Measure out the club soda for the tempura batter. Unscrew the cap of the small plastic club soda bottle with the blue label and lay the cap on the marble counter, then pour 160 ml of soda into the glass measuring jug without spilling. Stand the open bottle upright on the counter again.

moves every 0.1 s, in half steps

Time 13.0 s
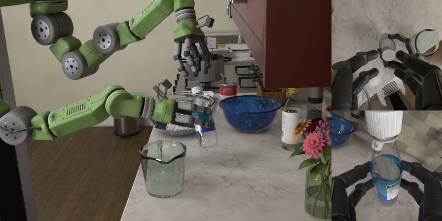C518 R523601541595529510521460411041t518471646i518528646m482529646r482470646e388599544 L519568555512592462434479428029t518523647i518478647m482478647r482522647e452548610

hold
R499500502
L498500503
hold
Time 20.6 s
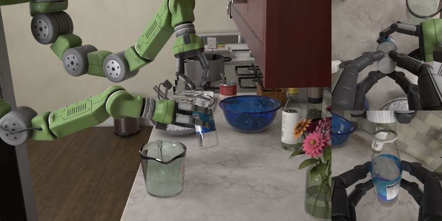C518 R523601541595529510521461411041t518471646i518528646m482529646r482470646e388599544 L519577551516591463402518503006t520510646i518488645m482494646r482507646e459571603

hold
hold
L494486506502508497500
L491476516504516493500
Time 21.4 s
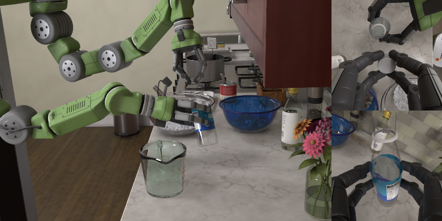C518 R522598540595530509521460411041t518471646i518528646m482529646r482470646e388598544 L518578567511595470404518521007t520510646i518488646m482494646r482507646e454564611

R480434478492502510500e508500498 L513572562524506511500t499485493i500521490m500523487r500477487e493482521
R473422467491504516500e514496496 L522590526525506512500t499487494i500519491m500520489r500479489e512500495
R464422450490504517500 L518596480523504508500t499485493i500521490m500522488r500477488e519516470
R457426437490502517500 L508590445520504504500t499484492i500524488m500525486r500475486
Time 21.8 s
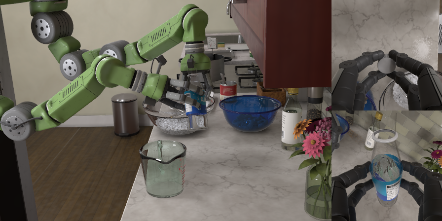C518 R516582532591541504524456413041t518471646i518528646m482529646r482470646e392595542 L522598570503599486404506527006t520510646i518488645m482494646r482506646e455563611

R446438429490502517500 L492582424517504503500
R440454423490504517500 L480576416513502501500
R436468421490504517500 L472568414512502500500
R437482419489504517500 L470566415510502499500
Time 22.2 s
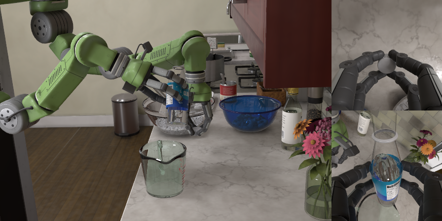C518 R503574514585552499527454416041t518471646i518528646m482529646r482470646e392588537 L518615552500600498405501530006t520510646i518488645m482495646r482506646e456567599

R441500417489504517500e499492472 L473566430507502499500e497506469
R441514417490504517500e496498475 L480564450e494508469
R444526419490504517500e490498476 L488548473501500498500e496510482
R449536423491502516500e495496488 L494524490e499508493
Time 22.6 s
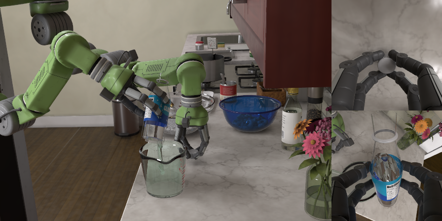C518 R491579495578562492531451418041t518471646i518528646m482529646r482470646e389587532 L515627543500600501405500530006t520510646i518488645m482495646r482506646e455568591

R450548429490502515500 L497508498t498487493i500520490m500521488r500478488
R455558436490504513500 L496504503t498489495i500516493m500517491r500482491
R465554448493504512500 L496506503
R475546463494502510500 L498512503t499489495
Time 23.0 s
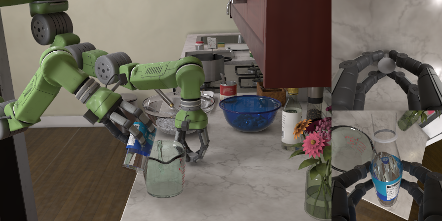C518 R482591482572569488534450421041t518471646i518528646m482529646r482470646e385589529 L515630542501600501405500530007t519510646i518488646m482494646r482507646e454570591

R482536474494502506500 L498510503
R487528482495502504500 L498508503
R492512493 L498504503
R496500500
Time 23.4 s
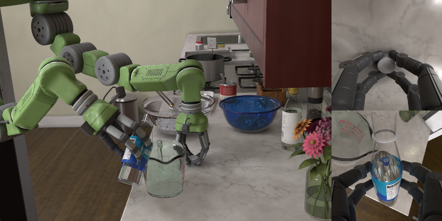C518 R480596478570570486535449421041t518471646i518528646m482529646r482470646e384591529 L515632542501600500405500530007t520510646i518488646m482494646r482507646e455571591

hold
hold
hold
hold
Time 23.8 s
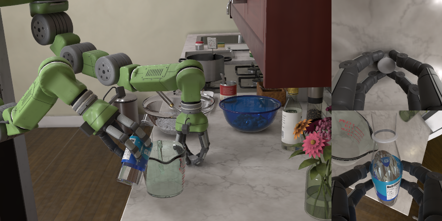C518 R480597478570570486535449421041t518471646i518528646m482529646r482470646e384592529 L515632542501600500405500530007t520510646i518488646m482494646r482507646e455571591

R500496504 L497498505
R499496506
hold
L497496505
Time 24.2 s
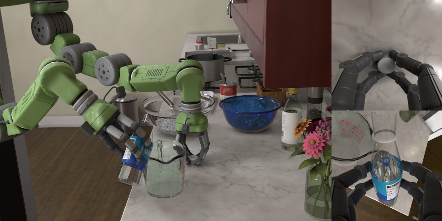C518 R480596478570570486535449421041t518471646i518528646m482529646r482470646e384592529 L515632543501600500405500530007t520510646i518488646m482494646r482507646e454571591

hold
hold
Lm500496500r500504500
hold
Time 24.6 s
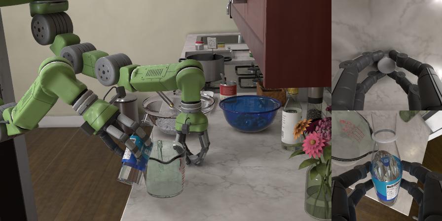C518 R480596478570570486535449421041t518471646i518528646m482529646r482470646e384592529 L515631543501600500405500530006t520510646i518488646m482492646r482509646e454571592

Lm500495500r500504500
Lm500495499r500505499
hold
hold
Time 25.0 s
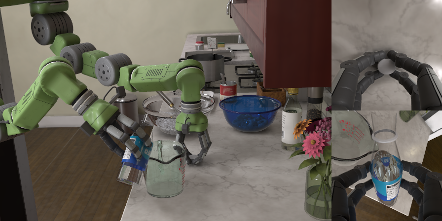C518 R480596478570570486535449421041t518471646i518528646m482529646r482470646e384592529 L515631543501600500405500530000t519506644i518493644m482487645r482514646e454571592

R498496503 Lt499492497i499512495m500495500r500505500
hold
Lm500491502r500508501
Lm500491502r500509502
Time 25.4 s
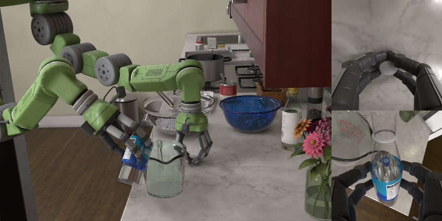C518 R480596478570570486535449421041t518471646i518528646m482529646r482470646e384592529 L515631543501600500405500530000t519505644i518494644m482480646r482521646e454571592

Lm500491502r500510502
Lm500493500r500509501
R498496503499500502500t500512497i500482494 Lm500495500r500505500
R496498503490500506500t500511498i500483495m500482495r500520494 Lm500495500r500504499
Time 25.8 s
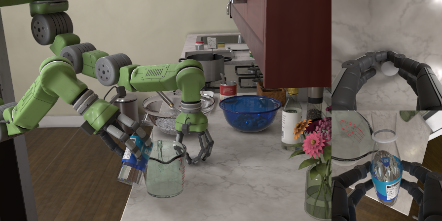C518 R480596478569571485536449422041t518471646i518528646m482529646r482470646e384591529 L515631543501600500405500530000t518505644i518494644m482472647r482530648e454571592

R495502504480500512500i500484495r500519494 Lm500494500r500504499
R498504508473500515500t500510498m500483496r500518495 Lm500494500r500505500
R501506510468500517500i500485496m500484496 Lm500495500r500506500
R503506511468500517500i500486496 Lm500495500
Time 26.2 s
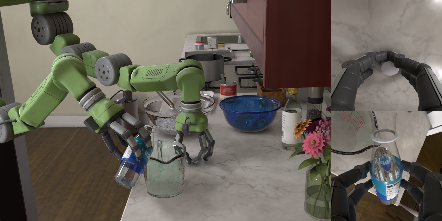C518 R480598479560574469542438434041t518470646i518528646m482529646r482470646e386592532 L515631543501600500405500530000t518506644i518494644m482466647r482536647e454571592

R502504513469500515500
R502504513471500516500
R501506510473500515500t500515496i500481494m500479494r500522494
R500504504478500511500 L498490503
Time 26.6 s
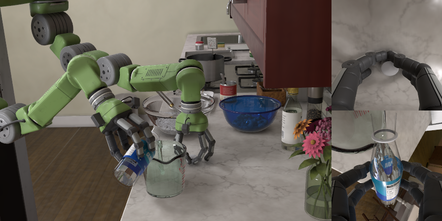C518 R481600480553572456549431447041t518471646i518528646m482529646r482470646e387594535 L515631543501600500405500530000t518506644i518494644m482463647r482538647e454571592

R498504503482500508500 L498480503
R498500503488500505500 L498462503
R496496503494500503500 L498446508
R496496503496500503500 L503430524
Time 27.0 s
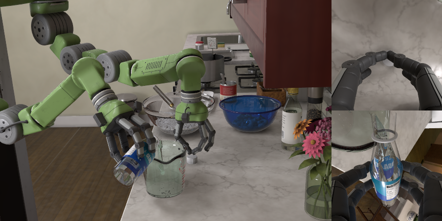C518 R480601480549570449553429453041t518471646i518528646m482529646r482470646e387595537 L515622544501600500405501530000t518506644i518494644m482463647r482538647e455568592

R498496503496500503500 L506424542
R500496504495500502500 L506426558
R500496504495500502500 L504434571
L500444582
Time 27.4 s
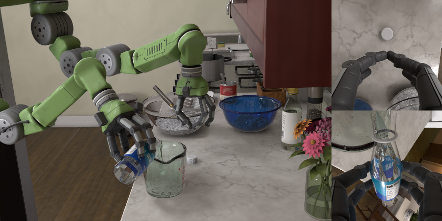C518 R481600480548569447554428456041t518471646i518528646m482529646r482470646e388596537 L517607556501600500405501530000t518506644i518494644m482463647r482538647e455564598

R496494503496500503500 L497452588
R496494503495500502500 L498460590
R498496503495500502500 L501468592
L504476596
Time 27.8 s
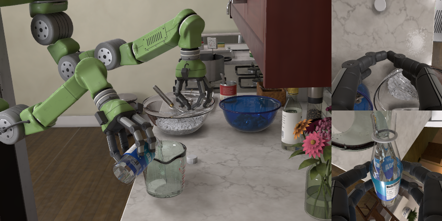C518 R480600480547569445555428457041t518471646i518528646m482529646r482470646e388596537 L517599573501600500405501530000t518506644i518494644m482463647r482538647e452562609

R498496503497500501500 L506480597
R499494502496500503500 L510484597
R497494501496500503500 L515490593
R497496501495500502500 L516494578e509486533
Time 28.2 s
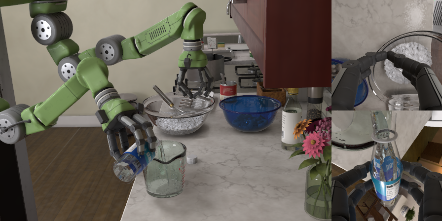C518 R480600480546568443556428459041t518471646i518528646m482529646r482470646e388596538 L521596596501600500405501530000t518506644i518494644m482463647r482538647e451559619

Re505506503 L513496562e508482527
R496496503497500501500 L510498547e505488519
R497498501496500503500 L507498533e507496513
R499494502496500503500 L503496520e506498506
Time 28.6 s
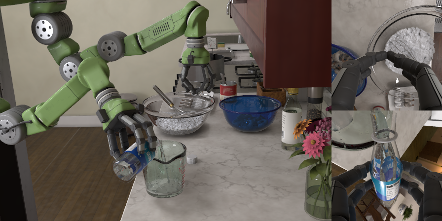C518 R481600480545567441557427461041t518471646i518528646m482529646r482470646e389596538 L523595605501600500405500530000t518506644i518494644m482463647r482538647e452557624

R497496501496500503500 Le504500500
hold
R498498503497500501500
R498496503495500502500
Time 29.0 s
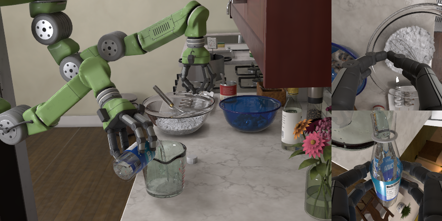C518 R481599480544566440558427463041t518471646i518528646m482529646r482470646e389597538 L523595605501600500405500530000t518506644i518494644m482463647r482538647e452557624

hold
R497496501497500501500
R497496501496500503500
R497496501496500503500
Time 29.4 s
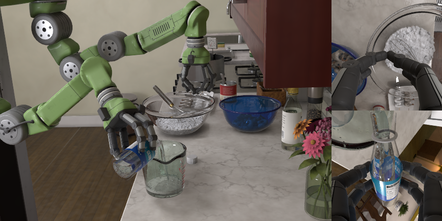C518 R481599480544565438559427465041t518471646i518528646m482529646r482470646e389597538 L523595605501600500405500530000t518506644i518494644m482463647r482538647e452557624

R497498501497500501500
R499498502497500501500
R498496503496500503500
R496496503496500503500
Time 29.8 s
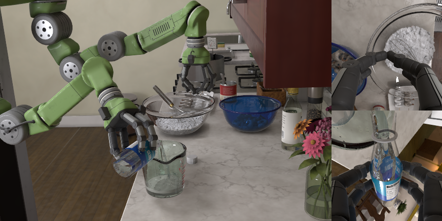C518 R481599480543564436560427467041t518471646i518528646m482529646r482470646e389597539 L523595605501600500405500530000t518506644i518494644m482463647r482538647e452557624

R497496501496500500500
R499496502496500500500
R498496503496500503500
hold
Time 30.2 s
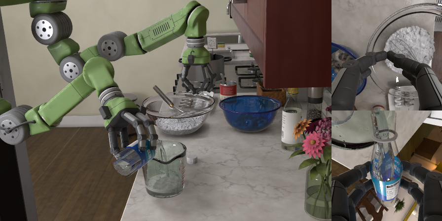C518 R481598480542563435561427469041t518471646i518528646m482529646r482470646e389597539 L523595605501600500405500530000t518506644i518494644m482463647r482538647e452557624

R497496501497500501500
R497496501497500501500
R497496501497500501500
R497496501497500501500
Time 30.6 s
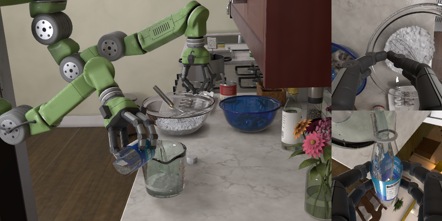C518 R481598480541562433561427470041t518471646i518528646m482529646r482470646e390597539 L523595605501600500405500530000t518506644i518494644m482463647r482538647e452557624

hold
hold
hold
hold
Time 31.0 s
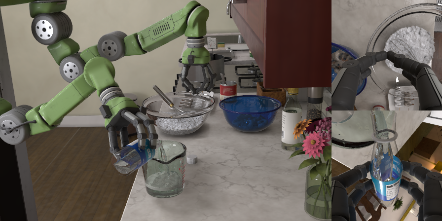C518 R481598480541562433562427470041t518471646i518528646m482529646r482470646e390597539 L523595605501600500405500530000t518506644i518494644m482463647r482538647e452557624

R498500499
R497500498 L497498498
hold
hold
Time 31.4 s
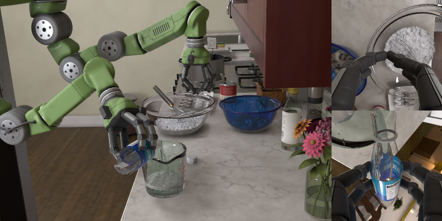C518 R481598480541562433562427470041t518471646i518528646m482529646r482470646e389597539 L523595605501600500405500530000t518506644i518494644m482463647r482538647e452557624

hold
hold
hold
R498498503 Lt500508501i500492502m500515500r500484500
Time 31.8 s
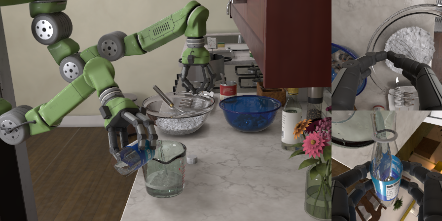C518 R480598480541562433562427470041t518471646i518528646m482529646r482470646e389597539 L523595605501600500405500530000t518506644i518494644m482464647r482537647e452557624

R498498503497500501500 Lt500522502i500478503m500510500r500490500
R498498503 Lt500526502i500474502m500501499r500498499
Lt500521501i500478501m500492499r500507499
hold
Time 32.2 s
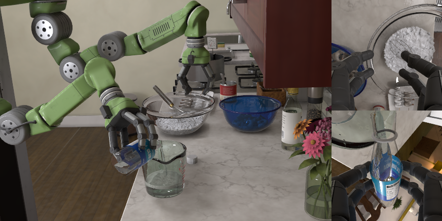C518 R481598480541561432562427471041t518471646i518528646m482529646r482470646e389597540 L523595605501600500405500530050t518533647i518468646m482467646r482533646e452557624

Lm500496500
hold
R497498501501500498500
R497500498506500497500
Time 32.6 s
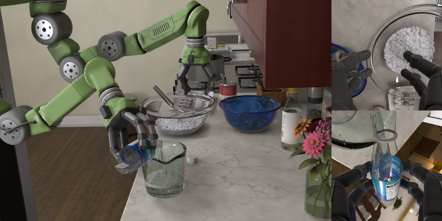C518 R481598480542562433561427471041t518471646i518528646m482529646r482470646e389597540 L523595605501600500405500530055t518536647i518465646m482465647r482535646e452557624

R497502498516500493500
R495504497523500488500
R495506497529500484500
R495502497536500481500
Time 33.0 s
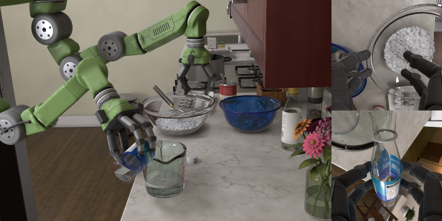C518 R480600480547568443555428459041t518471646i518528646m482529646r482470646e388596538 L523595605501600500405500530055t518536647i518465646m482465647r482535646e452557624

R496496495540500477500
R495492493542500478500
R493486492542498478500
R491482491542498478500
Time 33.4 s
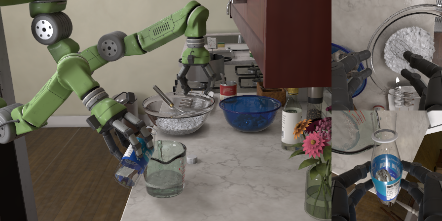C518 R480598479561573469542437435041t518471646i518528646m482529646r482470646e386594533 L523595605501600500405500530055t518536647i518465646m482465647r482535646e452557624

R496484491542500478500
R521478491537502479500
R551472494530502483500
R576470499523502488500 L499500502
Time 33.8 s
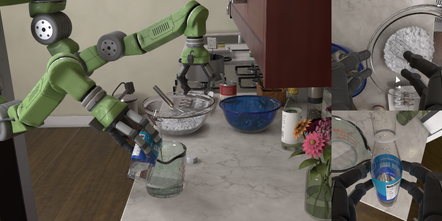C518 R488593478571569487533451419041t518471646i518528646m482529646r482470646e389589527 L523595605501600500405501530055t518536647i518465646m482465647r482535646e452557624

R589470504517502491500
R594472516514504492500
R595476530512504491500
R590484543513504489500
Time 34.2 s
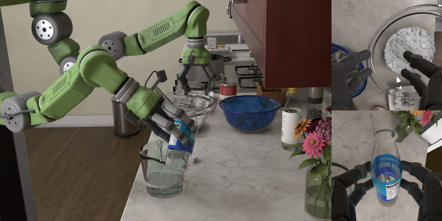C518 R509588482575566493528459413041t518471646i518528646m482529646r482470646e402582522 L524595605501600501405500530055t518536647i518465646m482465647r482535646e452557624

R586490555514504487500
R578498566514504487500
R572506577515504490500
R564514582515502490500
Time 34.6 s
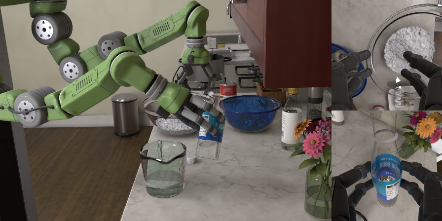C518 R527589496580560499523468408041t518471646i518528646m482529646r482470646e410580525 L523595605501600501405500530055t518536647i518465646m482465647r482535646e452557624

R560516586513502489500
R553520589512504491500
R548520591512504491500
R544522593512502491500
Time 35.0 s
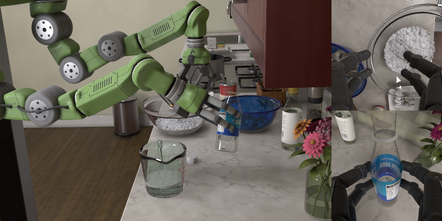C518 R539593515584555503518477405041t518471646i518528646m482529646r482470646e415582532 L523595605501600501405500530055t518536647i518465646m482465647r482535646e452557624

R542526594512502491500
R542526594512502491500
R540524593512502491500
R537524594512502491500
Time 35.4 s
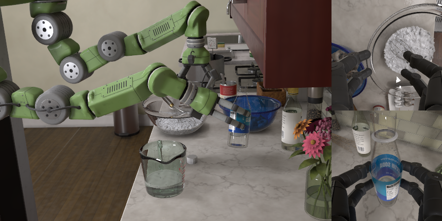C518 R549599535587549506515485402041t518471646i518528646m482529646r482470646e418583539 L523595605501600500405500530055t518536647i518465646m482465647r482535646e452557624

R537524594512504491500
R535524593512504491500
R538524592512502491500
R537522587512502491500
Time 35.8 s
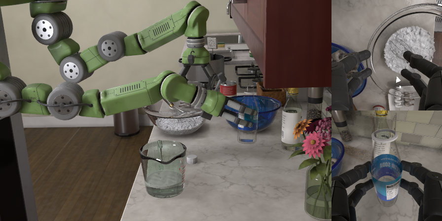C518 R559605556590542508512493401041t518471646i518528646m482529646r482470646e424583547 L523595605501600500405500530055t518536647i518465646m482465647r482535646e452557624

R532518578512502491500
R526518560510502494500
R520520543507502495500
R513522526
